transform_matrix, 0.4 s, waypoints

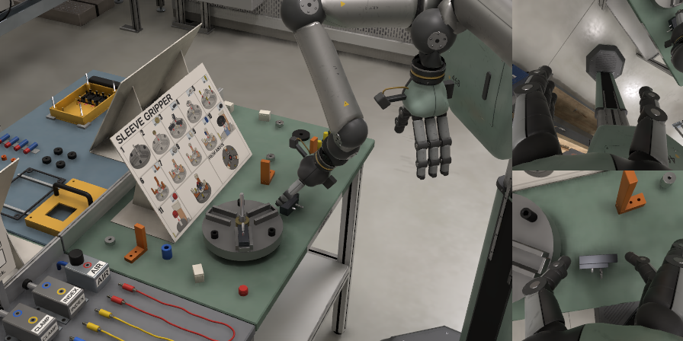R 442 -224 56, 39 -41 -82, -73 -68 -1, 84, tips 0 -51 145, 23 102 129, 0 50 147, -23 102 129. L 311 130 400, 0 0 -100, 0 -100 0, 126, tips 0 76 145, 23 -74 147, 0 -74 147, -23 -74 147. Base. Camera 852 1096 1119, -19 -79 -59, -97 24 -1
right matrix: 0.559 -0.729 0.394 0.442 -0.601 -0.684 -0.414 -0.224 0.571 -0.005 -0.821 0.056; gripper: 0.084; thumb: 0.000 -0.051 0.145; index: 0.023 0.102 0.129; middle: 0.000 0.050 0.147; ring: -0.023 0.102 0.129
left matrix: 1.000 0.001 -0.002 0.311 0.001 -1.000 -0.001 0.130 -0.002 0.001 -1.000 0.400; gripper: 0.126; thumb: 0.000 0.076 0.145; index: 0.023 -0.074 0.147; middle: 0.000 -0.074 0.147; ring: -0.023 -0.074 0.147
base: 0.000 0.000 0.000

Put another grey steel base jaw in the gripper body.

right matrix: 0.553 -0.740 0.383 0.443 -0.600 -0.673 -0.433 -0.224 0.578 0.009 -0.816 0.025; thumb: 0.000 -0.050 0.145; index: 0.023 0.103 0.129; middle: 0.000 0.049 0.147; ring: -0.023 0.103 0.129
left matrix: 1.000 0.001 -0.002 0.311 0.001 -1.000 0.000 0.131 -0.002 0.000 -1.000 0.399
